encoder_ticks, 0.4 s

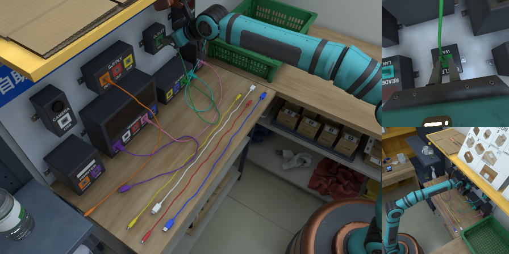R joints 11 18 75 2 33 -2, 1003 -174 274, 80 -13 -59, 16 99 0, 16. Camera 551 615 906, 26 -57 -78, -91 -42 0
2170,2251,2900,2069,2427,2020,16

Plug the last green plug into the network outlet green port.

2170,2256,2893,2069,2426,2019,0
